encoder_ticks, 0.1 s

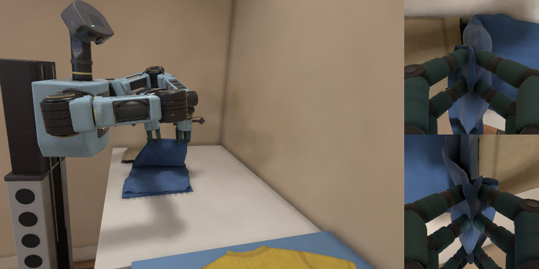R joints 96 -4 -91 107 78 -70 21, 295 190 167, 16 37 -91, -9 93 36, 3, tips 18 -10 128, 19 10 129, -19 8 128, -19 -7 128. L joints 114 38 -114 112 -81 95 -16, 418 200 163, -4 36 -93, 9 -93 -36, 3, tips 18 10 128, 19 -9 129, -19 -9 129, -19 9 129. Torso joints 648. Base. Camera 304 -890 492, 18 95 -26, 98 -17 7
3144,1998,1008,3265,2931,1254,2292,3,18,-10,128,19,10,129,-19,8,128,-19,-7,128,3347,2479,747,3321,1124,3134,1868,3,18,10,128,19,-9,129,-19,-9,129,-19,9,129,648,0,0,2048

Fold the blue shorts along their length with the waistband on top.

3125,2045,980,3315,2898,1278,2297,0,18,6,120,19,-18,112,-19,-18,112,-19,18,112,3316,2424,744,3293,1115,3119,1897,0,18,-6,120,19,17,112,-19,17,112,-19,-18,112,648,0,0,2048
